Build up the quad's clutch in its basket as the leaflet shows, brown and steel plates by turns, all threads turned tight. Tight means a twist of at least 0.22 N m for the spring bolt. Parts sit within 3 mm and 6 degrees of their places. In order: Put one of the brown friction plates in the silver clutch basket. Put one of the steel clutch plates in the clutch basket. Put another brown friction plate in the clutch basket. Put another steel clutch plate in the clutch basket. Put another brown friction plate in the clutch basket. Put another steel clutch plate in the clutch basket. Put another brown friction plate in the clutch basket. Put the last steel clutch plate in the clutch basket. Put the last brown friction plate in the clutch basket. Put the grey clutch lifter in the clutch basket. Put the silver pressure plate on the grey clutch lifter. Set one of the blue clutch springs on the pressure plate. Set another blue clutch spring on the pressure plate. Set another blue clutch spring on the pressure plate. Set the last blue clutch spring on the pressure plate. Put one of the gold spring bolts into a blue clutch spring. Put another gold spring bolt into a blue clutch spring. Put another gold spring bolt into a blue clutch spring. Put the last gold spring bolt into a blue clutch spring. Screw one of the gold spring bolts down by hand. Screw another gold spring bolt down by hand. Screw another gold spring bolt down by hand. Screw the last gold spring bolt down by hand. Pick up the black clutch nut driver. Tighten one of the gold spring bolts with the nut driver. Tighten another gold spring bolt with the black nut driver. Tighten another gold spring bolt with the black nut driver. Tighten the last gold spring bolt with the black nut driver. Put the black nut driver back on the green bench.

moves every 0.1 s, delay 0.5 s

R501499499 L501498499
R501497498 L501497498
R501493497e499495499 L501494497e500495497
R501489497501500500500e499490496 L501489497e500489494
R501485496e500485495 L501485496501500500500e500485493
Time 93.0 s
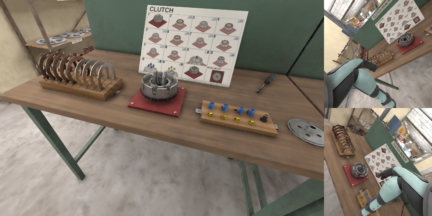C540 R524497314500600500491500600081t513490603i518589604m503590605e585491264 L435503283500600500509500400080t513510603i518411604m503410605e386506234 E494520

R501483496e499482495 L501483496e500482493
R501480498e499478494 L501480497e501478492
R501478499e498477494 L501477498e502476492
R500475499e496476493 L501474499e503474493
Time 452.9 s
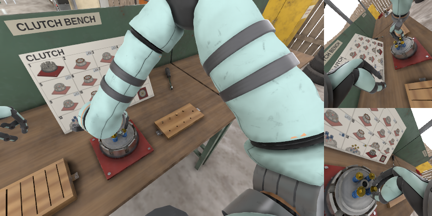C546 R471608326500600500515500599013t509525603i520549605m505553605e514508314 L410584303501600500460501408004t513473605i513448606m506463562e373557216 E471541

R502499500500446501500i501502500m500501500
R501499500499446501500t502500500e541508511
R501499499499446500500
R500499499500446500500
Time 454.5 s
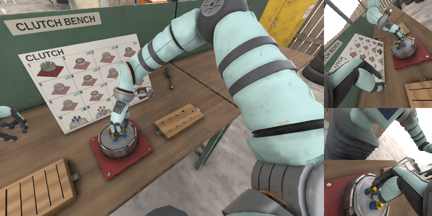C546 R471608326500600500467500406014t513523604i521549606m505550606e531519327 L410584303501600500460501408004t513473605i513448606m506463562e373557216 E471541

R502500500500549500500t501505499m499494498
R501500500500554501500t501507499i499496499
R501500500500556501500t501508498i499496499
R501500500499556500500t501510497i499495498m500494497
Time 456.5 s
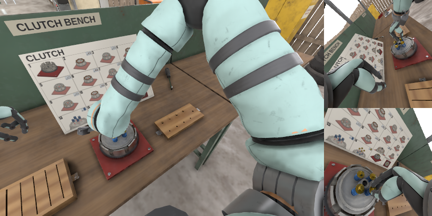C546 R471608326500600500503500600006t511529604i521546605m506550606e519508317 L410584303501600500460501408004t513473605i513448606m506463562e373557216 E471541

R502500499500445500500i500502500m500502499
R502499500500445501500t500501500e541508511
R502499499499445501500
R501500499500445500500m501502501
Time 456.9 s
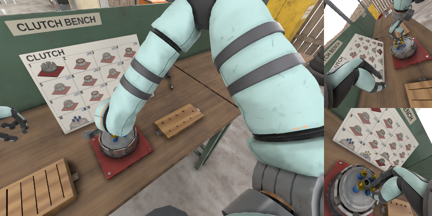C545 R470608326500600500471500596011t510526604i521547605m506552606e523509320 L410584303501600500460501408004t513473605i513448606m506463562e373557216 E471541

R499499500500445501500m500500501
R499497500500446501500e463486485
R500497500500446500500t502499501m499497500e473503496
R502499499500446499500i499496501m500493499e485521509
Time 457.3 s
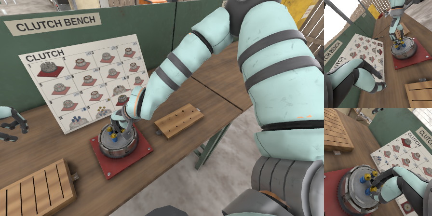C546 R470609326500600500410500543014t511525604i521550605m506553605e543514328 L410584303501600500460501408004t513473605i513448606m506463562e373557216 E471541

R503500500500445499500m500493499e492531515
R504500501500446499500i499495500m500495500e487535514
R503500501500448499500i500496500m500495500e475530506
R501500500500456499500t501508498i499495498m500496498
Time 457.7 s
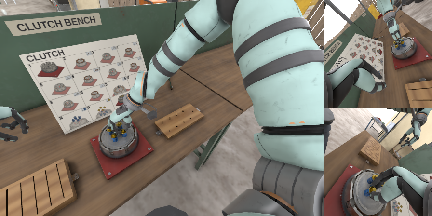C545 R470608326499600501408499462015t511524604i521550605m506554606e537508323 L410585303501600500460501408004t513473605i513448606m506463562e373557216 E471541

R501501500500467500500i499496498
R502501501501492500500t501509498i499496498m499495497e497510503
R502500501501518500500i499495498m499494497
R502500501500537501500t500508498i499494498
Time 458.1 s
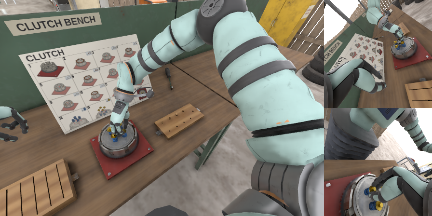C546 R471608326499600500466500406012t513523605i520547606m506549606e531519327 L410584303501600500460501408004t513473605i513448606m506463562e373557216 E471541

R502500501500549501500t501509498m500493497
R501500500500554500500t501510497i498493498
R501500500500556500500t502510497m500492496
R502500500500556500500t502512497i498493498m499491496
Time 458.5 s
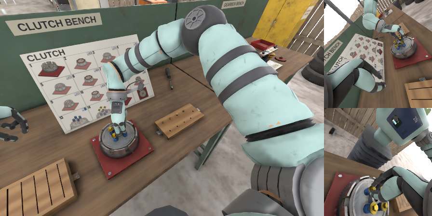C545 R471608326501600500496500400007t513527604i520546605m505548606e525525328 L411585303501600501460501408004t513473605i513448606m506463562e374557217 E471541

R502500500500556500500t502513496i498492497
R501500499499556500500t502514495m499490495
R502500499499556500500t503516495i498491497m499489495
R502500499500556500500t503518494e476485485
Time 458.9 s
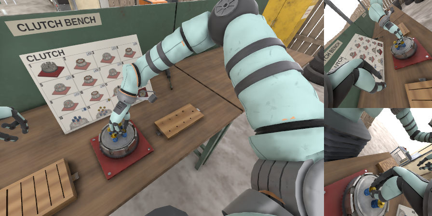C545 R470608326500600500430500428006t512528604i520545605m506548606e538520330 L410585303501600500460501408004t513473605i513448606m506463562e373557216 E471541

R502500499500555500500e475494489
R502500499500555499500t504519493i497493497m500488494e476504496
R502500499500556499500e477513502
R502500499500556499500e474518503
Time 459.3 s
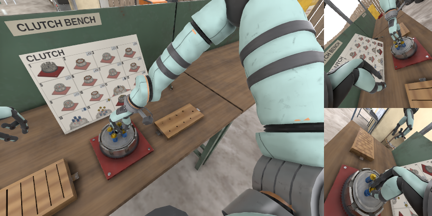C546 R470608326500600499400500504005t511528604i520543605m505548606e541509325 L410585303501600500460501408004t513473605i513448606m506463562e373557216 E471541

R502501498499554499500t504515495i498494497m500490495
R502501497499545499500t501506498i499497499m500496498
R501500497500535499500t500499500i500499500m499500500e472501485
R501500497500520500500i500501500m499501500
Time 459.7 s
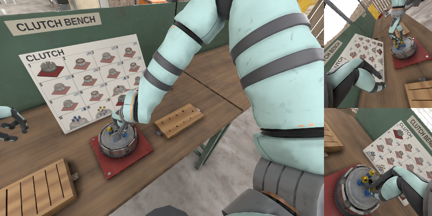C545 R470608326499600500436499577004t511528604i521542605m505548607e532506320 L410584303501600500460501408004t513473605i513448606m506463562e373557216 E471541

R502501498500507500500t500497500i500502500m499501500
R503501498500502500500t500497500i500503499m500501499
Rt500494500i500508500m500505499
Rt501497500i501513500m500505499
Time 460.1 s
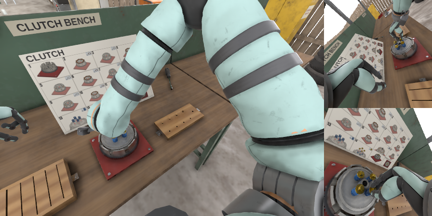C545 R471608326500600500503500600005t510528604i521543606m506549607e519508317 L410585303501600500460501408004t513473605i513448606m506463562e373557216 E471541

R502500499500493500500t502499500i501512499
R502499500500480500500i499508499m501501499
R503498500500466500500i499500500m501499499
R503499500500454500500m500498500
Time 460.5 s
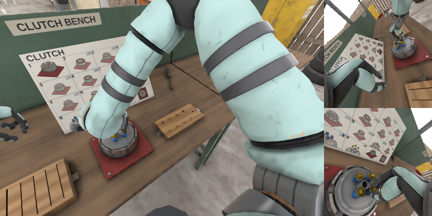C546 R470608326500600500515500599010t510526604i521545605m505552606e515509314 L410584303501600500460501408004t513473605i513448606m506463562e373557216 E471541

R502499500500448500500
R502499500500446501500i500498500e551514521
R502499500500446501500
R501499499500446500500
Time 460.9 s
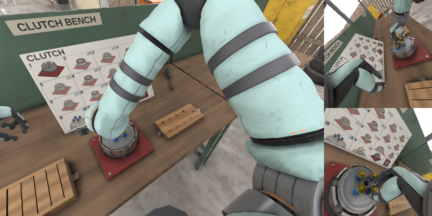C545 R471608326500600500493500600020t512524604i521557604m505556605e518509317 L411585303501600500460501408004t513473605i513448606m506463562e374557216 E471541

R500499499499445500500m501503501
R499499499499445501500
R499498500500446501500e462482483
R500497500500446500500t501499501i500501501m500499500e468498492
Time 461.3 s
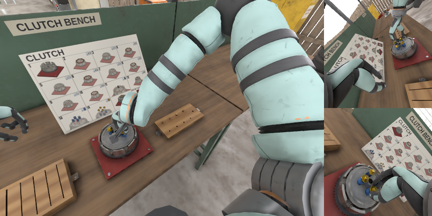C546 R470609326500600500425500566017t512524604i520555605m505552605e538514327 L410584303501600500460501408004t513473605i513448606m506463562e373557216 E471541

R501498499500446499500i500496500m500494499e481516505
R502499500500446499500e489529514
R503500500500446499500i499494500m500495500e489536516
R502500501500446500500i500495500m500496501
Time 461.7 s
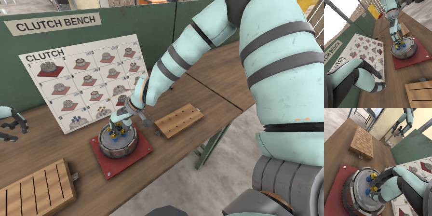C546 R470609326499600500401499488018t512523604i520554605m506554606e541510325 L410584303501600500460501408004t513473605i513448606m506463562e373557216 E471541

R502499500500453499500i500495500m500501500
R501500500500463499500t500508498i499498499m500498499
R501500500500485500500t500512497i499497498m500495497e492511501
R502500500501511500500m500495498
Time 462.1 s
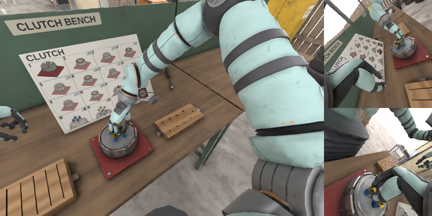C546 R471608325500600500443500418015t513522605i520551605m506549605e533514325 L410584303501600500460501408004t513473605i513448606m506463562e373557216 E471541

R503500500501532500500
R503500500500546500500t501507498i499497499m500495498
R502500500500554500500m499494497
R502500500500556500500t502508498i499496499m499493497
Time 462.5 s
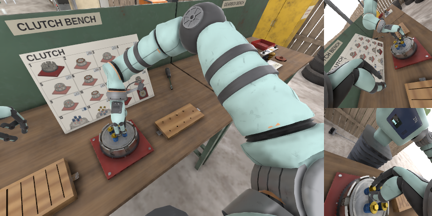C545 R471608326500600499502499400010t513526604i520548605m505549605e524523327 L411584303501600501460501408004t513473605i513448606m506463562e374557216 E471541

R502500499500556500500t503510497
R502500499499555500500
R501500499499555501500t503512496i499495498m500493496
R501500498500556500500
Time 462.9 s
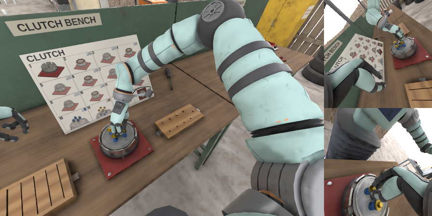C545 R470608326500600500452500412006t511529603i520547604m506549606e533522329 L411585303501600500460501408004t513473605i513448606m506463562e373557216 E471541

R502500498500556500500t504515495i499494498m500492496
R501499498500556500500e475490487
R501499498500556500500t505516495i498493498m499490496e477501494
R501499498500555500500e478511501
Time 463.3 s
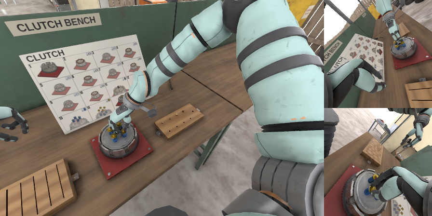C545 R470608326500600500403500477006t511529604i520547604m505548606e542513327 L410585303501600500460501408004t513473605i513448606m506463562e373557216 E471541

R501500498499555499500t507517494m499490495e472513499
R501500498499555499500t506516494m500491495
R501500497500549499500t503508498i500497499m500496498
R500500497500538500500t499500500i500499500m500501500
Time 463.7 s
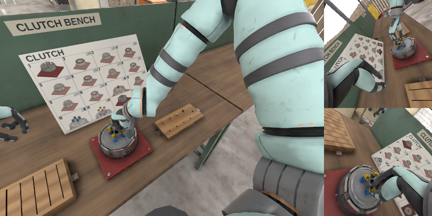C546 R470608326499600500418499557005t509529603i520546604m506548606e534505321 L410584303501600500460500408004t513473605i513448606m506463562e373557216 E471541

R500500497500517500500t499499500i500501500m500501500
R501500498500491500500t500498500i500501500m500501500
R501500499500469500500t501497500i500502500m500501500
R502501499500454500500t501496500i500504500m500502500e545515533
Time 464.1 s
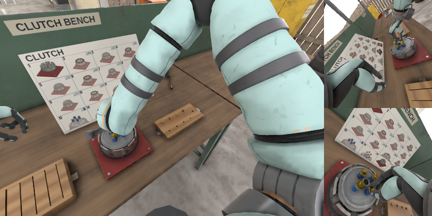C546 R471608326500600500485500599005t510530604i519547605m505548606e522507318 L410584303500600500460500408004t513473605i513448606m506463562e373557216 E471541

R502500499500447500500m500503500e559524538
R503500500500446501500
R503499500500446501500t501500500
R502499499500445500500t500501500e530499504
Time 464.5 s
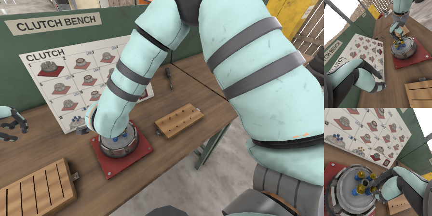C546 R471608326500600500494500600009t508528604i519548605m505551606e516507314 L410584303501600500460501408004t513473605i513448606m506463562e373557217 E471541

R501500499499445500500m500504501
R499499499499445501500
R499498499500446501500e465483484
R501497499500446500500t503500500m501498499e470499493
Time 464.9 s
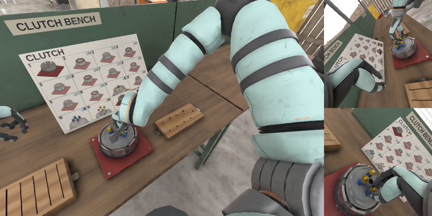C546 R470608326500600500425500566014t509525604i520551605m504551605e538514327 L410584303501600500460501408004t513473605i513448606m506463562e373557216 E471541

R503499499500446499500i500496500m501493499e482517506
R503500500500446499500m501494499e490529514
R503500500500446499500t502500500i500495500m500495500e490536516
R503500501500446499500i500495500m500496500
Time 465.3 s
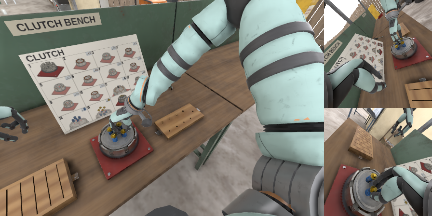C546 R470609326499600500401499487016t509524604i520552605m504554606e541510325 L410584303501600500460501408004t513473605i513448606m506463562e373557216 E471541

R502499501500453499500t501503499i500498499m500498499
R501500499500463500500t501508498i499496498m500495497
R501500500501485500500t501509498i499496498m500494497
R502500501501511500500t500508499
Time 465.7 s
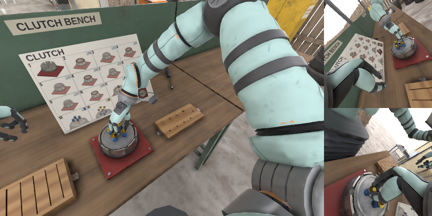C546 R470608325499600500443499418012t512524604i520549605m505548605e533514326 L410584303501600500460501408004t513473605i513448606m506463562e373557216 E471541

R502500501500532500500t500508498i499495498m500494497
R502500500500547500500t501508498i499494498m499493497
R502500500500554500500t502510497i499493498m499491496
R502500500500555500500t502511497e527480497
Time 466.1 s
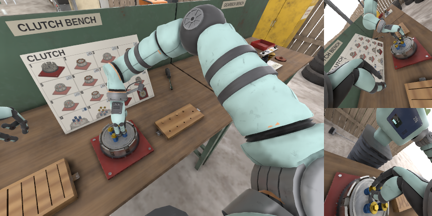C545 R471609326500600499502499400008t513527603i520547605m505548605e524524328 L411585303501600501460501408004t513473605i513448606m506463562e374557217 E471541

R502500500500556500500t503512496i498493498m500491496
R502500499500556500500t503514495i498493497m500491495
R502500499500556501500t503516495i498492497m500490495
R502500499499556500500t504517494i498492497m499489494
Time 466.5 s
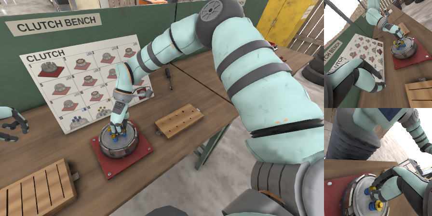C545 R470609326500600500452500412006t512529603i520547605m505548606e532521329 L410585303501600500460501408004t513473605i513448606m506463562e373557216 E471541

R502500498499556500500
R502500498500555500500e481495493
R501500498500555500500e480506499
R501500498500556499500e478513503
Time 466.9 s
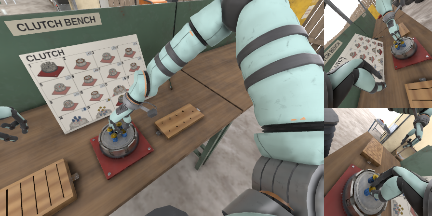C546 R470608326500600500403500477006t512528604i520545605m505547606e541512326 L410585303501600500460501408004t513473605i513448606m506463562e373557216 E471541

R502500498499556499500
R502500497499555499500
R501500497500549499500t502508498i499496499m500495498
R501500496501539499500t499500500i500499500m500499500
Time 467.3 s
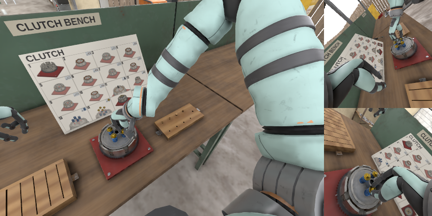C546 R470608326499600500418499557005t511528604i519545605m504547606e536507322 L410584303501600500460501408004t513473605i513448606m506463562e373557216 E471541

R501500497500525500500t500499500i500501500m500501500
Rt500497500i500501499m500501499
R501501498500503500500t501497500i500502499m500501499
Rt501496500i500504500m500502500
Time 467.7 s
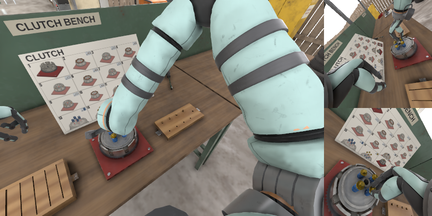C546 R471608326500600500485500599005t511528604i519546605m504547606e523508318 L410584303501600500460500408004t513473605i513448606m506463562e373557216 E471541

Rt500498500i500504500m500503500
R502500499500493500500i500504500
R502500499500480500500t500501500i500502500
R503499500500466500500i500500501
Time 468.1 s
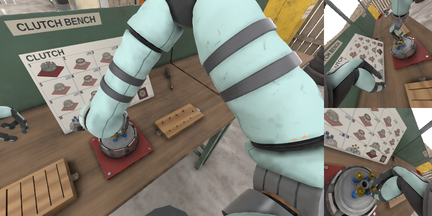C546 R470608326500600500515500599009t511527604i520547605m504550606e514507312 L410584303501600500460501408004t513473605i513448606m506463562e373557216 E471541

R503499500500454500500i500499500
R503499500500448501500
R503498500500446501500m500499500
R502498500500446500500e544509515
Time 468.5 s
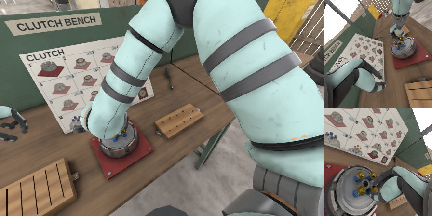C545 R470609326500600500506500600015t511524604i520551605m504553606e514507313 L411584303501600500460501408004t513473605i513448606m506463562e373557217 E471541

R501499499500446500500e526500504
R500500499499446501500
R500499500499446501500
R500498500500446500500
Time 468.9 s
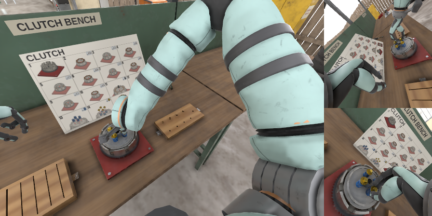C546 R471609326500600500439501580014t511525604i520551605m504553606e531511323 L411584303501600500460501408004t513473605i513448606m506463562e373557216 E471541

R500498500500445500500t500499500i500501500e473502496
R501498500499445500500t501499500i500497500m501494499e485519508
R502499500500446499500e491531515
R502500501500446499500m501495500e490536515
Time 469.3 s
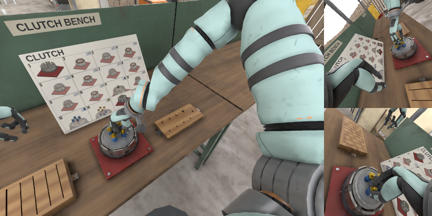C546 R470609326500600500400500509014t511525604i520551605m504553606e543511326 L410584303501600500460501408004t513473605i513448606m506463562e373557216 E471541

R502500501500447499500i500496500m501496500
R502499500500453500500m501500500
R502500500500463500500i500496500m500500499
R502501500501485500500i500498500m500498499
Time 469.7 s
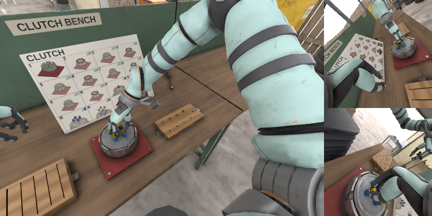C545 R470608326499600500427499431013t512524604i520550605m504549605e535512325 L410584303501600500460501408004t513473605i513448606m506463562e373557216 E471541

R502501500501511500500t501507499i499497499m499494498
R503501501501532500500t501514496i499494497m499491496
R502501502500547500500t502518494i498493496m499489495
R502501502500554500500
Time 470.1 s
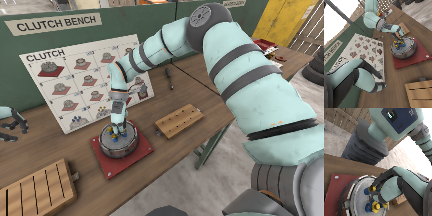C545 R471608326500600499494499400011t512524604i520547605m506549606e527524328 L411585303501600500460501408004t513473605i513448606m506463562e374557216 E471541

R503500501500555500500e527480497
R503500500500555500500i498492497
R503500499500556499500
R503500498499556500500
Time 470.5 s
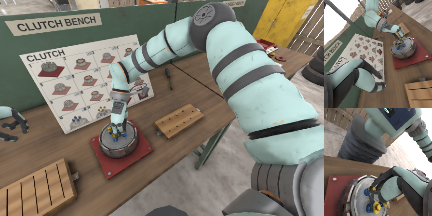C545 R470608326500600500471500404007t512527603i520546605m505547606e529523329 L411585303501600500460501408004t513473605i513448606m506463562e373557217 E471541

R503500498499556500500
R503500497499556499500
R502500497499556499500e476491489
R502500497500556499500e478503497
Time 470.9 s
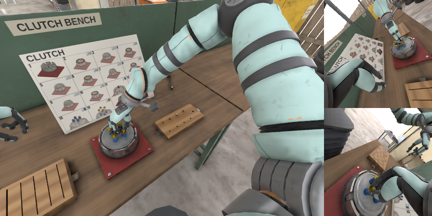C546 R470608326499600500410500457005t512528603i520546604m504546605e541515328 L410585303501600500460501408004t513473605i513448606m506463562e373557216 E471541

R502500497500556499500e478514503
R502500497499555499500e472514500
R501500496499555499500
R501500496500549499500
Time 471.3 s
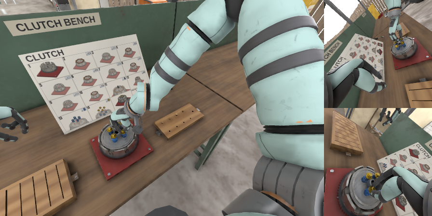C546 R470608326499600500408499538005t511528603i519545604m504546606e538507322 L410584303501600500460500408004t513473605i513448606m506463562e373557216 E471541

R500500496500539499500
R500500496500525500500t505515495i499490496m500488494
hold
R499500497500503500500
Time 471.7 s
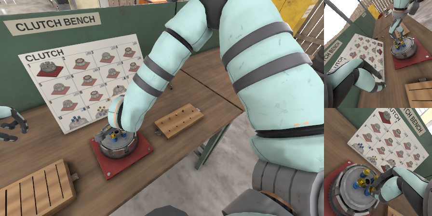C546 R470608326499600500466500594005t510528603i519545605m505546606e528510322 L410584303500600500460500408004t513473605i513448606m506463562e373557216 E471541

hold
Ri497491497
Rt502507498i498496499m499494498
Rt500499500i500501500m499500500
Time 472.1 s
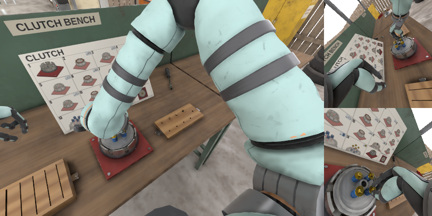C546 R471608326500600500514500599005t510529603i520546605m505548606e514508314 L410584303500600500460500408004t513473605i513448606m506463562e373557216 E471541

Rm500501500
Rt501498500i501502499m501501499
Rt501498500i500502500m501501500
Rt500496500i500504500m501502499
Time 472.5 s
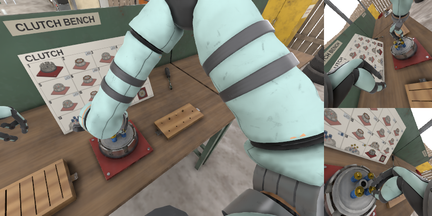C546 R470608326500600500515500599004t510529603i521545605m506548606e513508313 L410584303500600500460500408004t513473605i513448606m506463562e372557216 E471541

Rt500498500
R502500499t500501500
R502494499t500501500
R503486499t500501500m500500501
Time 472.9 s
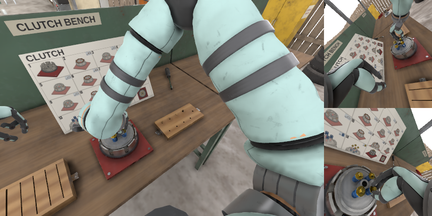C546 R470608326500600500515500599009t510528603i521547604m506552606e514508314 L410584303501600500460501408004t513473605i513448606m506463562e373557216 E471541

R502486499500493500500t501500500i500502500m500501500
R501493498500482500500t502499501i499503500m499502500
R500497498500470500500m499501499
R499499498500460500500t502499501
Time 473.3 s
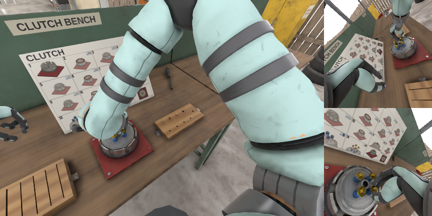C546 R470608326500600500515500599013t510526603i521550605m506553606e514508313 L410584303501600500460501408004t513473605i513448606m506463562e373557216 E471541

R497499497500454500500t501499501
R497499496500452500500i500501501
R498499496500452501500
R497499496500452501500e533510512
